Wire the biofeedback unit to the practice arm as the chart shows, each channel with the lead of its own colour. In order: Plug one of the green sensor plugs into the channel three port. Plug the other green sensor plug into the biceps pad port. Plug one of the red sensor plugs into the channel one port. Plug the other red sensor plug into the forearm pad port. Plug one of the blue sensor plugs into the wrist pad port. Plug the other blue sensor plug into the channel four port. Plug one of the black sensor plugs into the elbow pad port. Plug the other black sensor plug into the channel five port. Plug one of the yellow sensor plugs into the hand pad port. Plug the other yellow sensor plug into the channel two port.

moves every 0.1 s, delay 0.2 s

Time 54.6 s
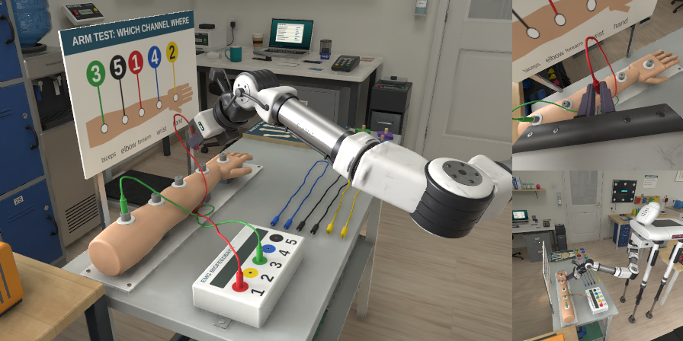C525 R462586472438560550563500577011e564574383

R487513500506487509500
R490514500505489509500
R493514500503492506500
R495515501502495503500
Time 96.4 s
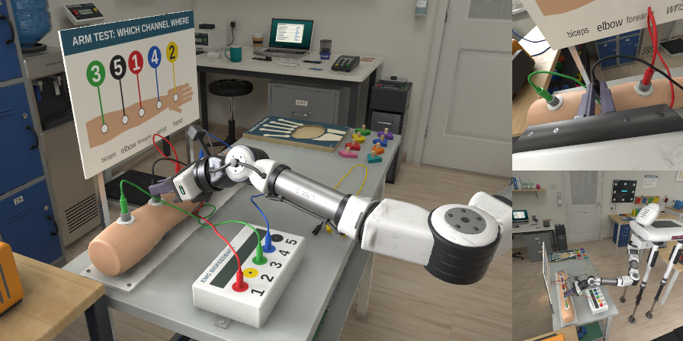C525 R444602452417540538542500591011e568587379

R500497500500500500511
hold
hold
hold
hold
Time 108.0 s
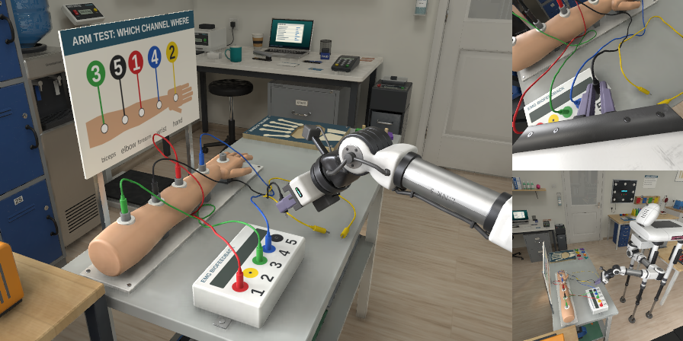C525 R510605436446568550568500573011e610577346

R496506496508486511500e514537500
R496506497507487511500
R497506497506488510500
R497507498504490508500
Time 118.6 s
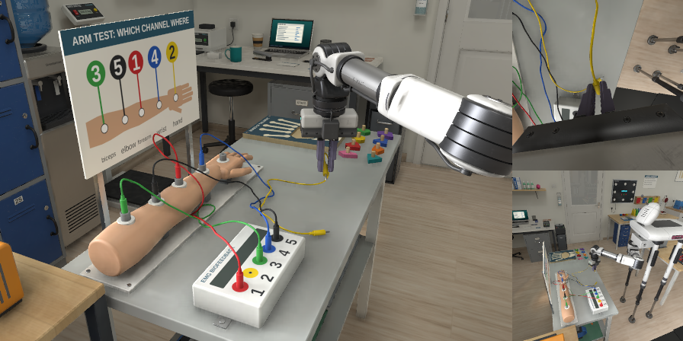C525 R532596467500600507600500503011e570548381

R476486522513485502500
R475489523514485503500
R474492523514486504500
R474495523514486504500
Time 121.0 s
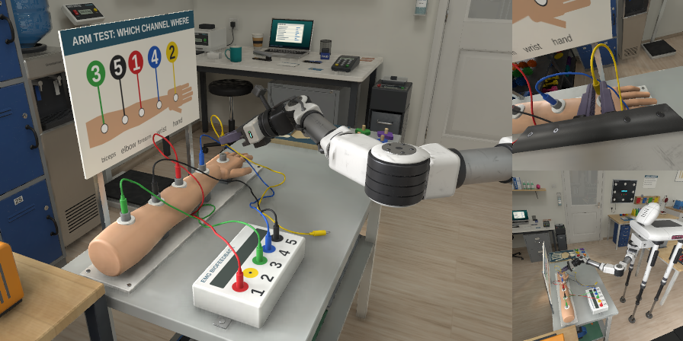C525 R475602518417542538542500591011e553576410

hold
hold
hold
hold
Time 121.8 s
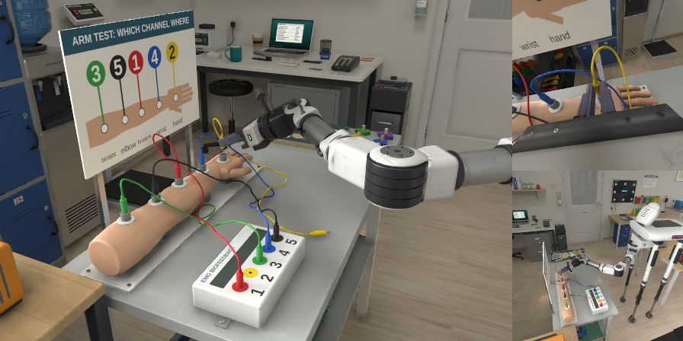C525 R475602518417541538541500591011e553577410

R501510500
R500513500
R500521500
R500523499e500508502
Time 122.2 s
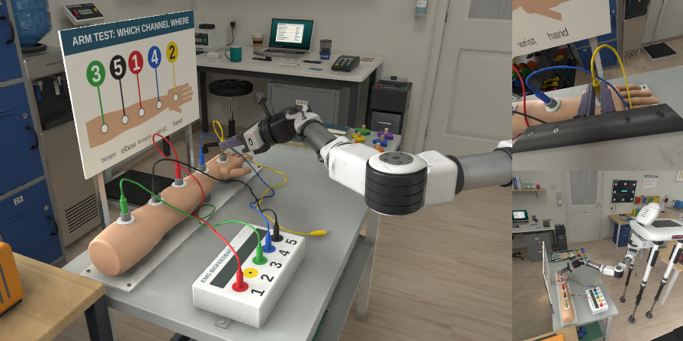C525 R475606518416539539542500591011e554580410

R500523499e500507502
R500520499
R500512499
R500504500
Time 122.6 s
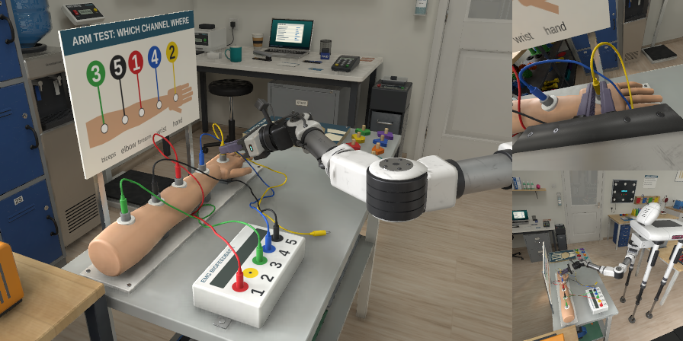C525 R475607518415535539542500591011e554583410

R500500499
R500498499
R501497499
hold
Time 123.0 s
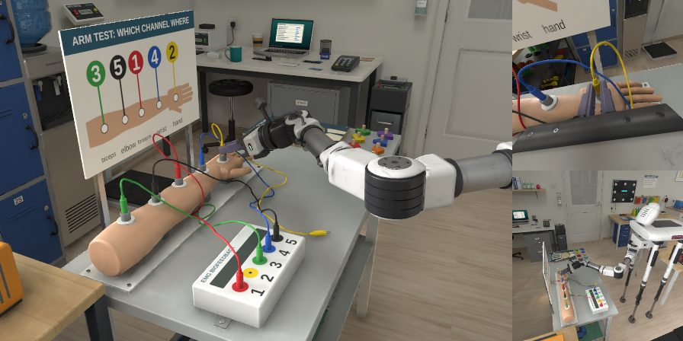C525 R475607518416539539542499591011e554581410

R501497499
hold
R501497499500500500511
hold
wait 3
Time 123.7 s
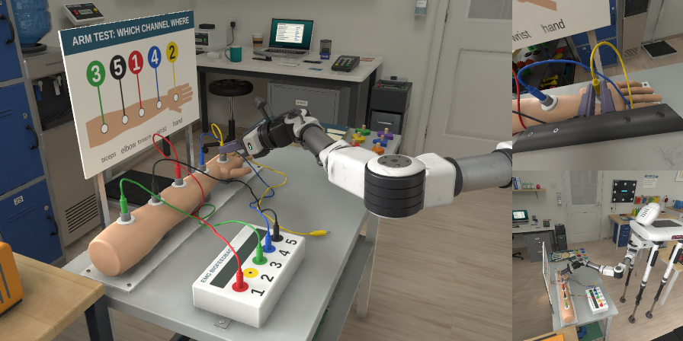C525 R475607518417540539542499591011e553580410

hold
R502500499
R510495495499499499500
R520488489499499498500
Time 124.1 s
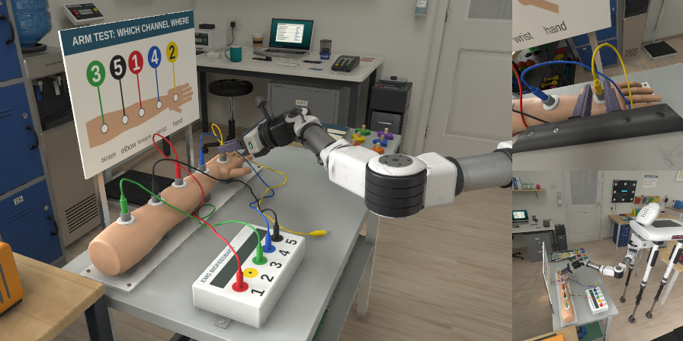C525 R475606518417540538542500591022e554580409

R523485485497497493500e502479489
R522484483495495488500
R521483483493494484500
R520484481493493482500
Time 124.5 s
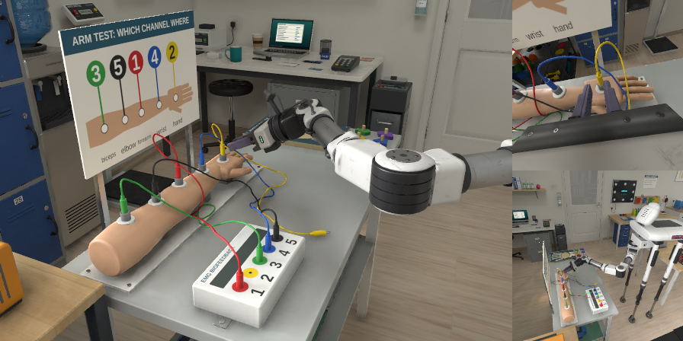C525 R484601512419548533538499593022e554573405

R520486478493493482500
R520490475494493482500
R520493474495493482500
R519496473495493482500
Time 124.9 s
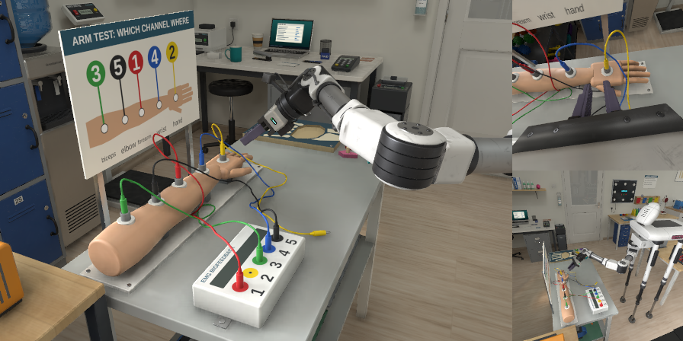C525 R492596504431570520528500596022e556563404

R519498473495493481500
R518499472496493481500
R518500472496493481500
R518502472497493482500
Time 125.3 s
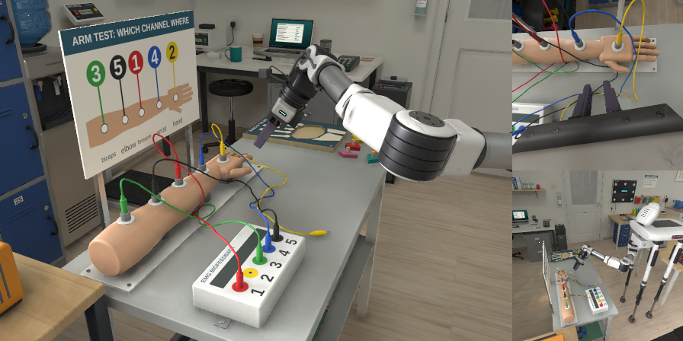C525 R500594492450586510518500598022e557559401

R518502473497493482500
R518503473498493481500
R518504473498493481500
R518506473499493481500e505495490
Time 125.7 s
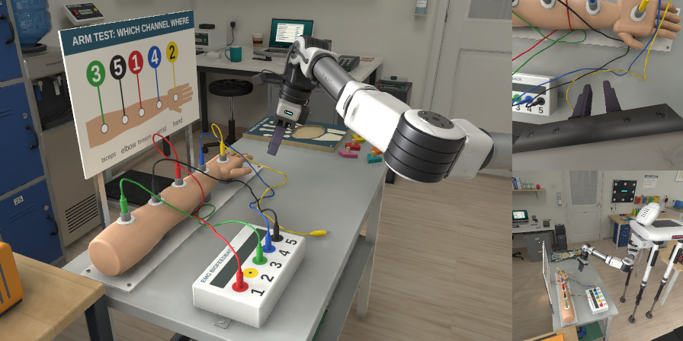C525 R508595481474596502508500600022e558559398

R518507474499493481500e507491488
R518507474500493482500e507490488
R518509475500493482500e508493486
R517511475500493481500e509492486
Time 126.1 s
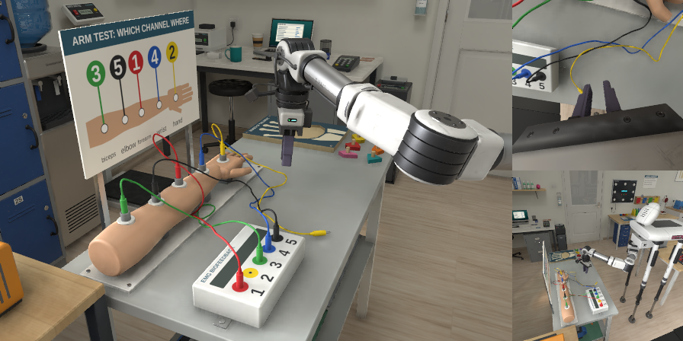C525 R515598470500600500498500600022e561556393

R517512476501493481500e507496488
R517513477502494482500e506503487
R516513480502494483500e506504488
R514512482502495485500e505500491
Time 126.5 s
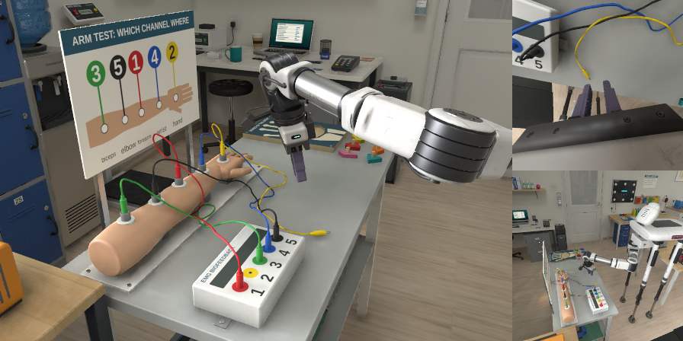C525 R523603460526597503488500599022e564555388

R511511485501496490500
R509510488501497494500
R506507493
R502502498500500499500
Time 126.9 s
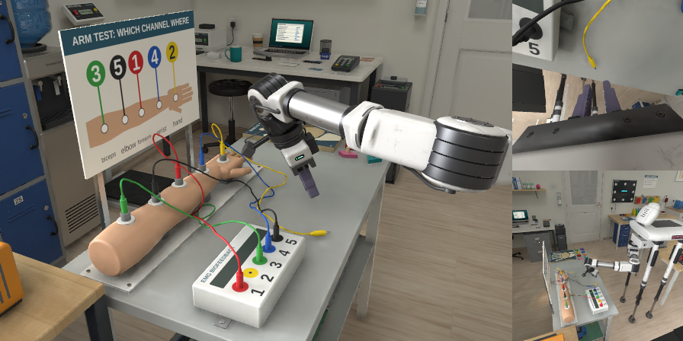C525 R528608454540591507482500598022e566556383

hold
R500500500
hold
hold
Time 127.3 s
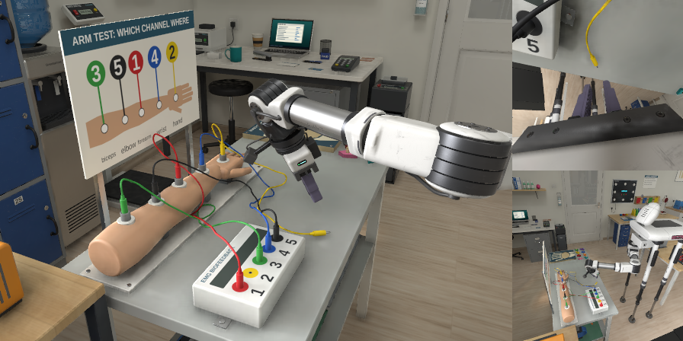C525 R528608453541591507482500598022e566557383

R501510500500497500500
R503521500500494500500
R504529499500492499500
R504531500500492500500
R504530501500494500500
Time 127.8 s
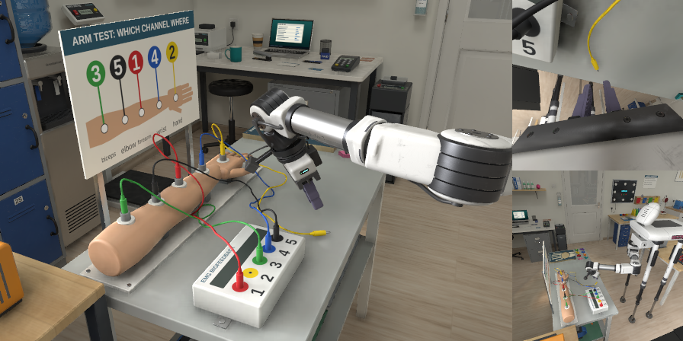C525 R529615453541591510475500597022e567560380

R504527501500495500500
R503523501
R503520500
R502515501
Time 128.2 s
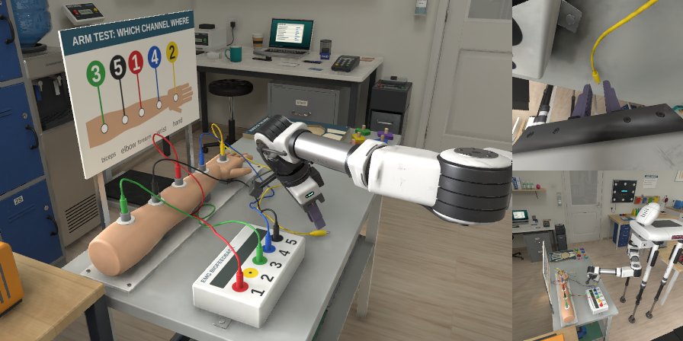C525 R531627453540591513468500595022e568566378

R502510501
R501505501
R500502500
hold
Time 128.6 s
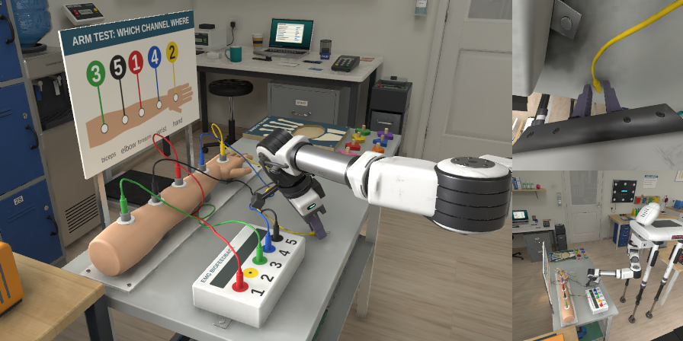C525 R531632453540591513468500595022e568568378

hold
R500500500500500500478
hold
hold
hold
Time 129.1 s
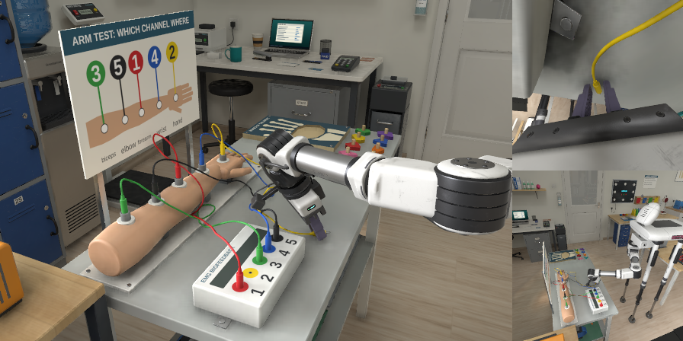C525 R531632453540591513468500595014e568568378

R500498500
R499488499
R498477498500501502500
R497468497498504507500
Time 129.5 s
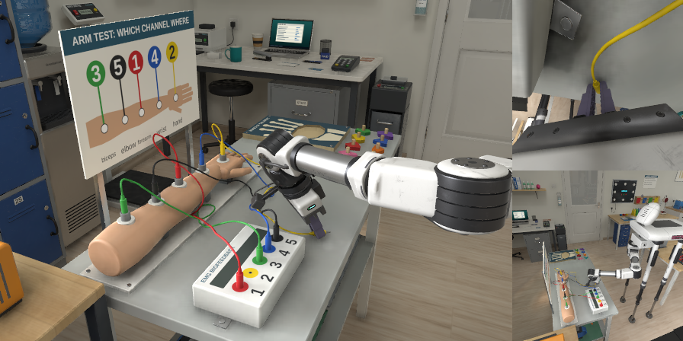C525 R531630453540591513468500595011e568567378

R498465496496506511500
R497462494496508515500
R495460492496509516500
R493459491497509517500
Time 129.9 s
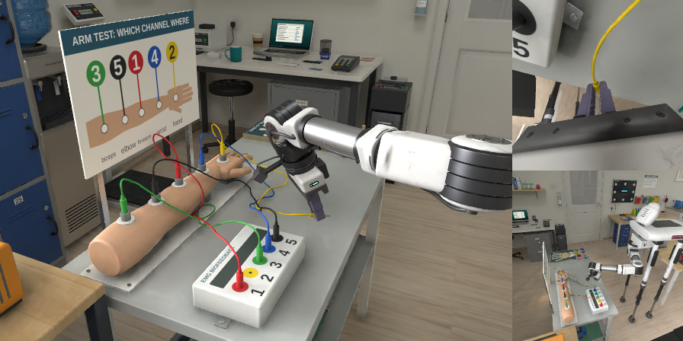C525 R530616451527596507476500597011e571556377

R492459490497509517500
R490461487498509517500
R488462485498509517500
R485465481499508517500e519492484
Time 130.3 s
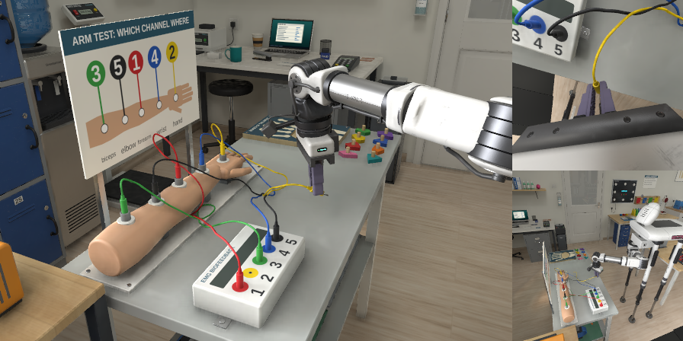C525 R527599447504600500489500599011e578544373

R482468478499508518500e516508480
R479474473500509518500e517513478
R477480470501509517500
R475487468501509517500
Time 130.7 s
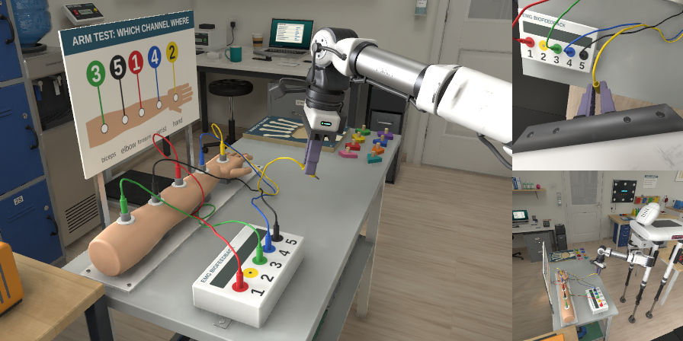C525 R520586438479598500501500600011e586544366

R473495467501508518500
R473502466502508518500
R473507466503509518500
R475513468504509517500
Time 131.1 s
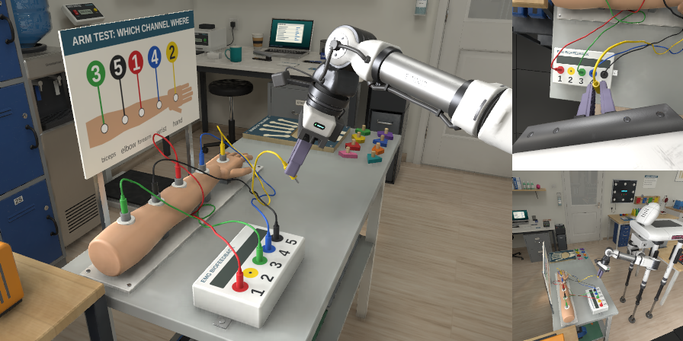C525 R509583425456590506514500599011e595550356

R476519470504509517500
R479526474505508517500
R482531478505508517500
R486535483505508517500
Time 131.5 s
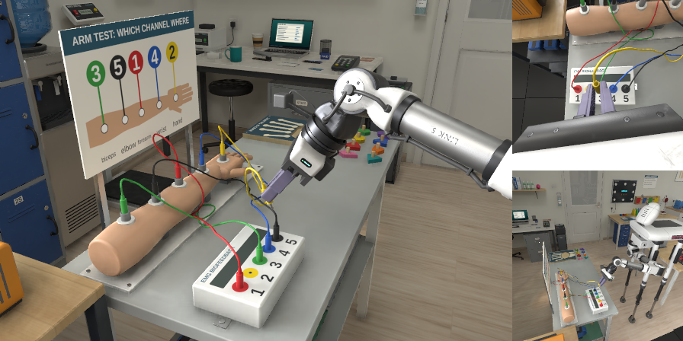C525 R499590412438576518527500596011e606568348

R489536488506508516500
R493533493506507514500
R496529495505506511500
R498524497502504507500
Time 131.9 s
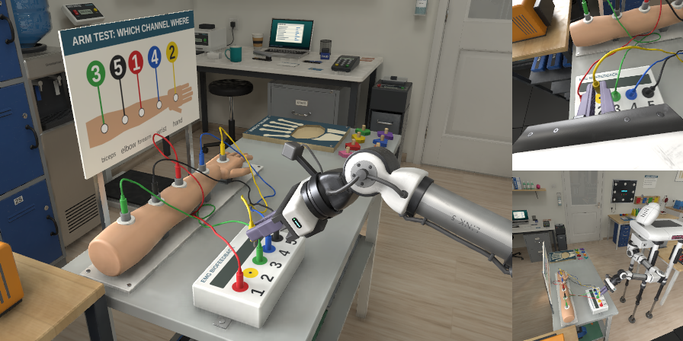C525 R495604407425559531538499592011e616590345

R499519498
R500511500
hold
hold
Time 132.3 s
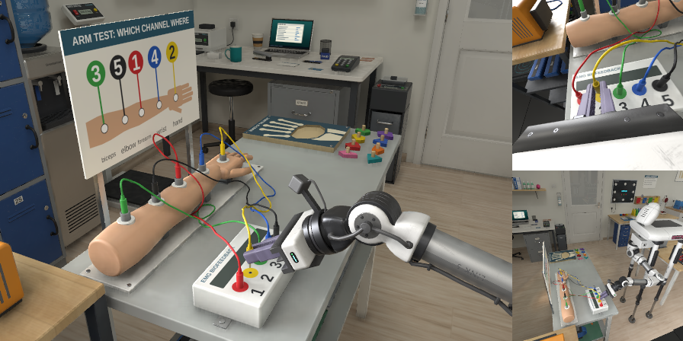C525 R494612406423553535541500591011e620598346

hold
R500501500
R500503499
R500506499
R500507500
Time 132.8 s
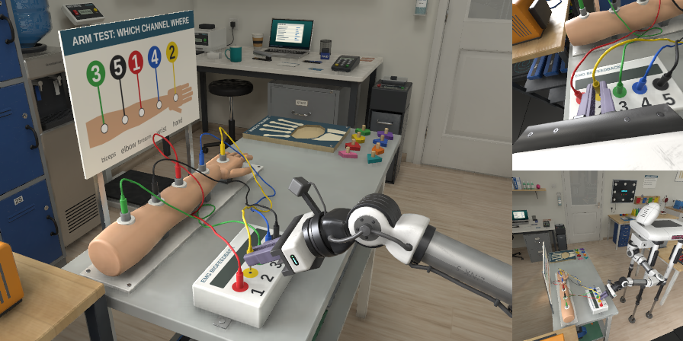C525 R494613406423554535541500591011e620599346

R500510500
R500513500
R500517500
R500519500
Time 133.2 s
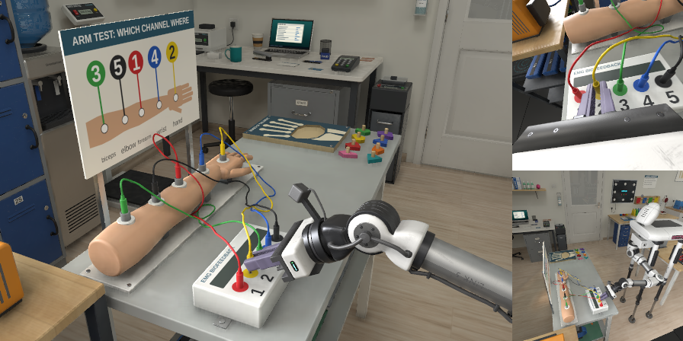C525 R494616406423553535541500591011e620601347

R500517500500500499500
hold
R500510500
R500504500
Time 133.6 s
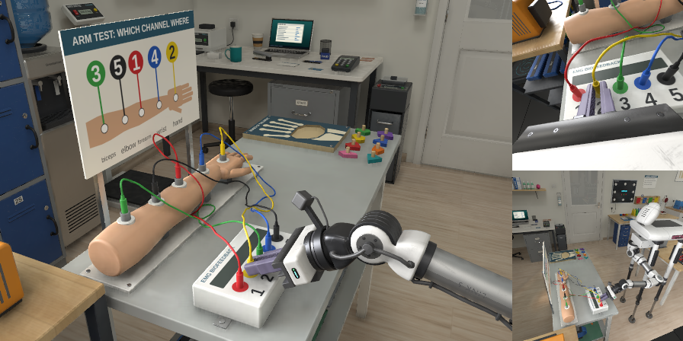C525 R494618406421549536541501591011e622604347

R500501500
R500500500
R500499500
hold
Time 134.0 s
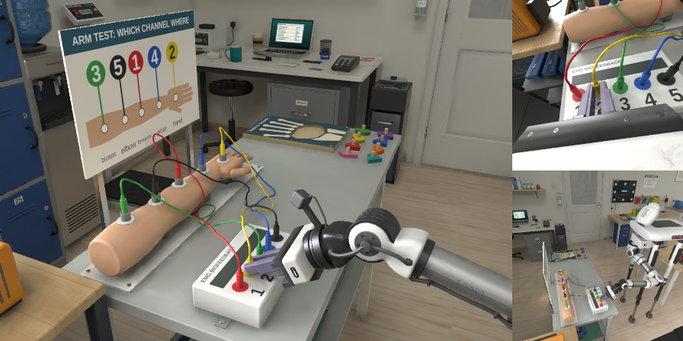C525 R494618406422552535541500591011e621602347

hold
R501499500500500499511
hold
R501499500500500500500
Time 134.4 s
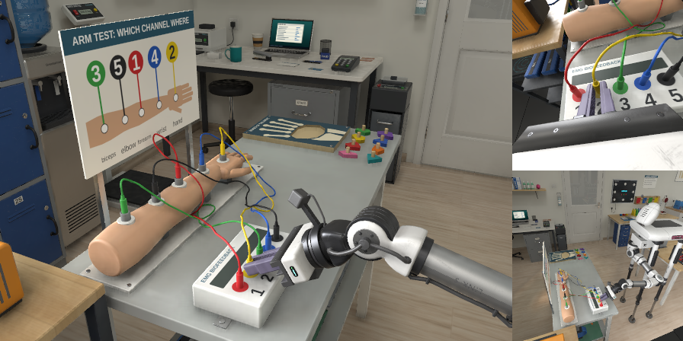C525 R494618406423553535541500591011e620602347

hold
hold
hold
R504497498
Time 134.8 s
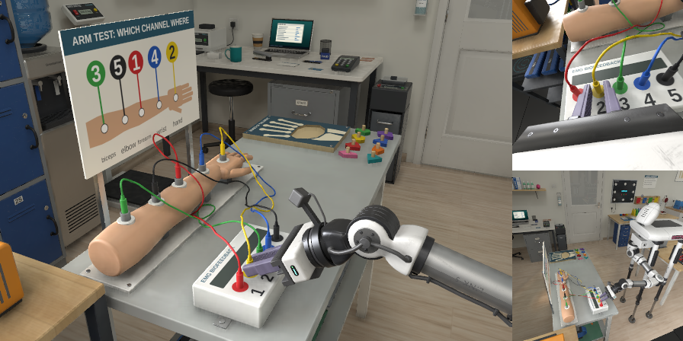C525 R494617406423553535541500591022e621602347

R512489494
R519479491499500498500
R523472489497500494500
R524466489495500490500
R523462489495500488500e502460492
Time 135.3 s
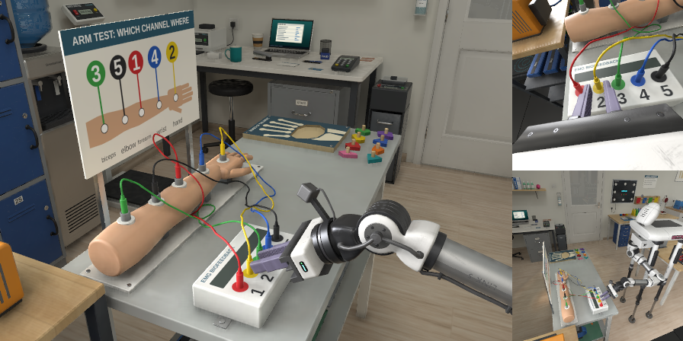C525 R500612403424555534541500591022e625596344

R520461491495501488500e497461495
R517463493495501489500
R514467494496501490500
R511472495497500492500
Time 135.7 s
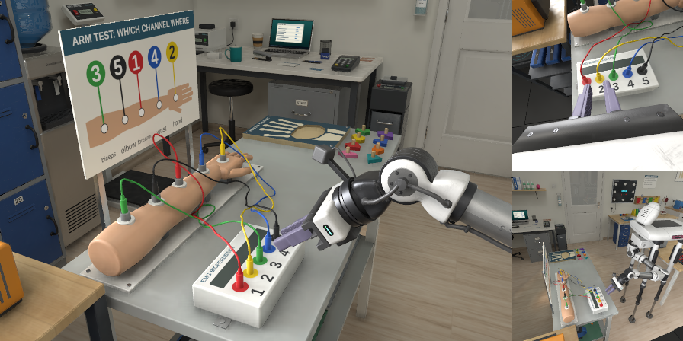C525 R509596399434569530541500591022e625579342

R507481497497500494500
hold
R500498500
hold
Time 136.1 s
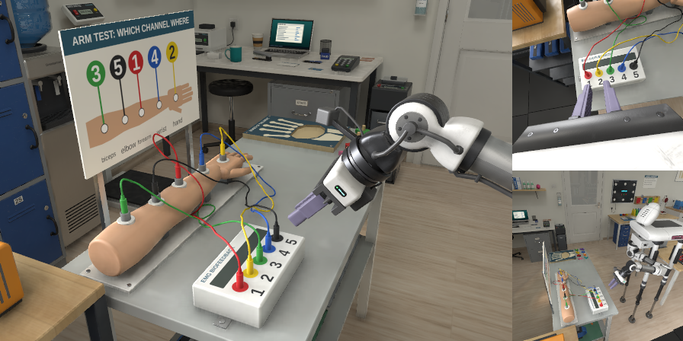C525 R513586397441577526541500591022e624570342

hold
hold
hold
hold
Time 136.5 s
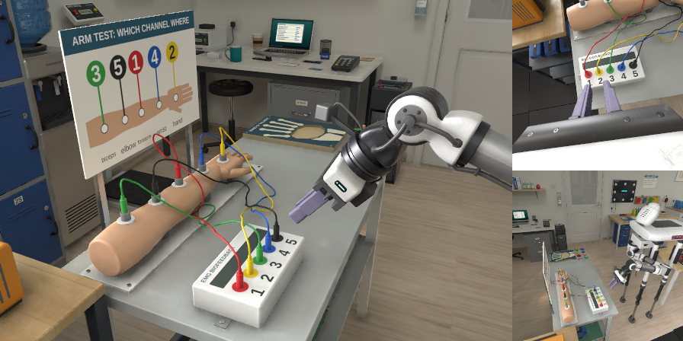C525 R513586397442577526541500591022e624570342

hold
hold
hold
hold
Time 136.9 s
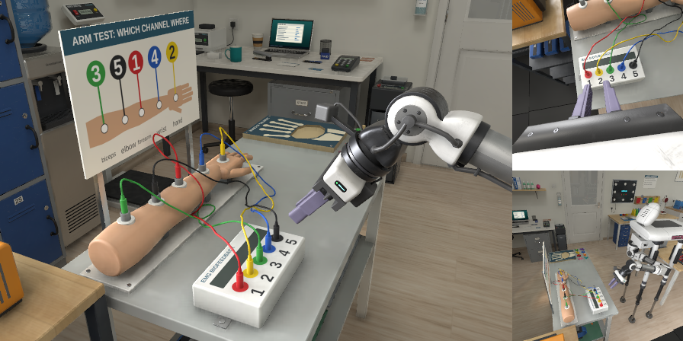C525 R513586397441577526541500591022e624570342

done
